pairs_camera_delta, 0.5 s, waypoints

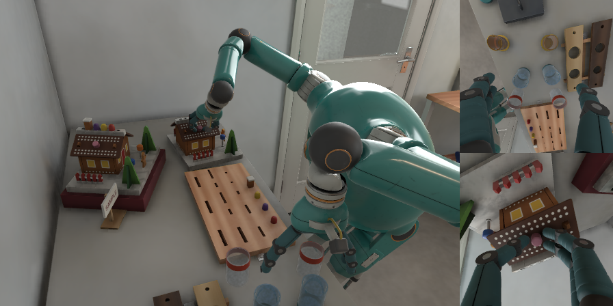R -110 -94 1225, -36 40 84, -93 -15 -33, 21, tips 0 -20 144, 12 18 146, -12 19 146. L 138 194 581, -4 86 51, -100 1 -10, 126, tips 0 75 145, 12 -74 147, -12 -74 147. Base. Camera 652, 3 -86 -51

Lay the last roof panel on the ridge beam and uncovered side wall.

R: position x=+16 y=+0 z=-28 rotation rx=-1.4 ry=-2.7 rz=-2.4 grip=-3 thumb thumb_x=+0 thumb_y=+2 thumb_z=+0 index index_x=+0 index_y=-3 index_z=-1 middle middle_x=+0 middle_y=-4 middle_z=-1 | L: position x=+0 y=+0 z=+0 | base forward=+0 left=+0 turn_left=+0.0
